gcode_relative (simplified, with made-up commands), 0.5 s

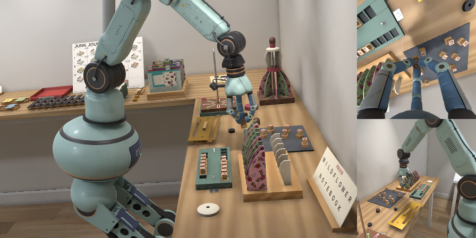R 461 -122 113, 7 2 -100, 78 62 7, 11, tips 0 -14 147, 11 6 147, -12 8 147. Base. Camera 525 -1549 604, -18 93 -31, 98 16 -11

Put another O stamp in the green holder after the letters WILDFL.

G91 G1 X-58.2 Y-97.2 Z-26.9 A-0.2 B-0.1 C-3.8 S0.0
